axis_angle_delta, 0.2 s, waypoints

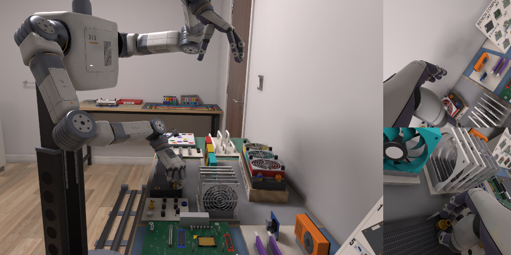R 460 -4 848, 0 0 -100, 95 -31 1, 22, tips 13 27 124, 24 65 125, 5 63 125, -10 42 57, -22 41 51. L 622 -61 1314, 0 0 -100, -100 0 0, 96, tips 15 12 123, 21 -106 124, 4 -106 125, -13 -107 122, -28 -104 102. Base. Camera 888 -906 1299, -37 90 -22, 92 39 3

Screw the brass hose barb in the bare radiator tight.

right position: 0.0 0.0 0.0; rotation: 0.02 0.01 1.00 23.0; gripper: 2.2; thumb: 0.2 0.1 0.0; index: 0.0 0.0 0.0; middle: 0.1 0.2 0.0; ring: 0.0 -0.2 0.7; little: 0.0 -0.1 0.4
left position: 0.0 0.1 0.0
